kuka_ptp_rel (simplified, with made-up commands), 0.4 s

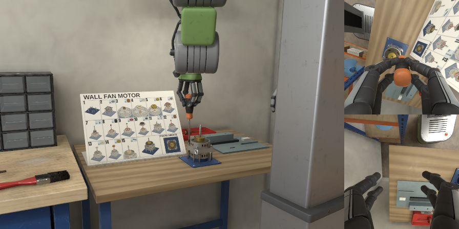R joints 46 -12 76 48 60 -147 -74, 379 -508 206, 0 1 -100, 5 100 1, 90, tips 18 -53 146, 18 53 147, -18 53 147, -18 -53 147. L joints -34 28 47 34 127 140 -9, 538 -112 236, 0 0 -100, 98 19 0, 7, tips 19 12 145, 18 -11 146, -18 -10 146, -18 12 146. Torso joints 846. Base. Camera -458 600 423, 83 -52 -19, -53 -85 1

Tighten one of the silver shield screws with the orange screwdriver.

R: GRIP(91.2)
L: PTP_REL {A1 -0.10, A2 -0.96, A3 6.28, A4 -8.11, A5 3.47, A6 -5.10, A7 -43.59}
L: GRIP(0.0)
L: SET_index({index_x 0.0, index_y 0.1, index_z 1.1})
